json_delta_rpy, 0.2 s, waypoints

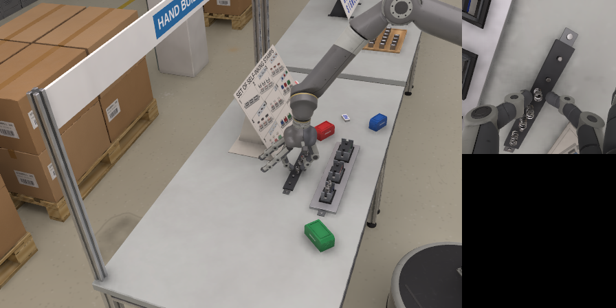R 635 -288 901, 6 -2 -100, 96 -27 7, 21, tips 0 -23 176, 30 119 162, 0 21 179, -30 125 157. Base. Camera 1157 1015 2028, -17 -78 -60, -96 27 -7

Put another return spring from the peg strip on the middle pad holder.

{"arm": {"position": {"x": 0.1, "y": -0.1, "z": -3.1}, "rotation": {"roll": 0.1, "pitch": -0.2, "yaw": -0.9}, "grip": 0.06, "thumb": {"thumb_x": 0.0, "thumb_y": 5.3, "thumb_z": 0.0}, "index": {"index_x": 0.0, "index_y": 5.8, "index_z": -5.5}, "middle": {"middle_x": 0.0, "middle_y": -6.1, "middle_z": 0.0}, "ring": {"ring_x": 0.0, "ring_y": -0.7, "ring_z": -0.2}}}
